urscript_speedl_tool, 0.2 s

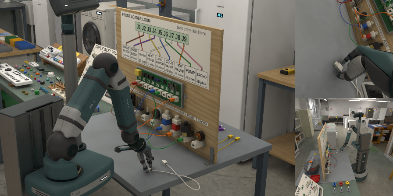R 1 977 1828, 26 96 -10, 34 0 94, 18, tips 15 24 124, 15 70 126, 6 43 74. Base. Camera 995, 0 33 94, 100 1 0

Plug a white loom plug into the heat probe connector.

speedl(in_tool([0.003, -0.002, 0.006, 0.00, 0.00, 0.00]), a=5)
rq_move(207)
set_thumb([0.000, 0.000, 0.000])
set_index([0.000, 0.000, 0.000])
set_middle([0.000, 0.000, 0.000])
set_base([0.000, 0.000, 0.00])
